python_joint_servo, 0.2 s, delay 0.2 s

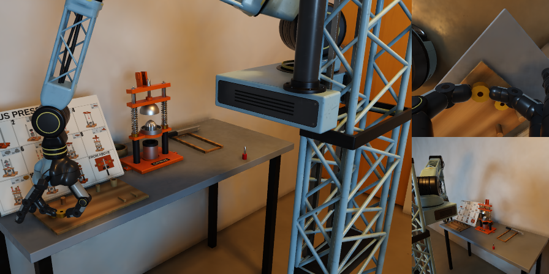R joints -53 62 0 98 0 20 14, 454 534 41, 1 1 -100, 77 64 1, 24, tips 0 -25 158, 30 104 172, 0 22 160, -30 99 174. Torso joints 616. Base. Camera -520 963 629, 66 -67 -34, -71 -71 1
arm.servo_j([-0.932, 1.075, 0.003, 1.712, -0.004, 0.343, 0.244])
arm.gripper.move(0.024)
arm.move_thumb(0.000, -0.025, 0.158)
arm.move_index(0.030, 0.104, 0.172)
arm.move_middle(0.000, 0.022, 0.160)
arm.move_ring(-0.030, 0.099, 0.174)
torso.move(0.616)
base.move(0.000, 0.000, 0.000)

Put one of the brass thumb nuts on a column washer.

arm.servo_j([-0.887, 0.915, 0.015, 1.807, -0.029, 0.409, 0.192])
arm.gripper.move(0.009)
arm.move_thumb(0.000, -0.022, 0.157)
arm.move_index(0.030, 0.098, 0.175)
arm.move_middle(0.000, 0.017, 0.158)
arm.move_ring(-0.030, 0.094, 0.177)
